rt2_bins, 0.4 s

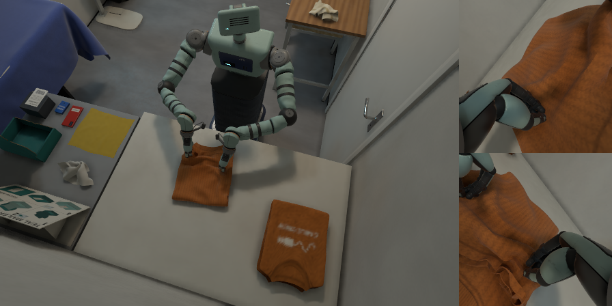R 656 -76 56, 0 0 -100, 98 20 0, 2, tips 13 31 104, 18 45 105, 4 46 105. L 661 105 19, 0 0 -100, -100 1 0, 0, tips 12 -35 104, 17 -44 105, 4 -45 104. Base. Camera 1146 288 1315, -40 -12 -91, -31 95 1

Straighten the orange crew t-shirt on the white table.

0 129 128 116 128 128 128 247 128 127 128 128 130 128 128 129 128 128 128 128 128 128 128 255 128 128 128 128 128 128 128 128 128 128 128 128
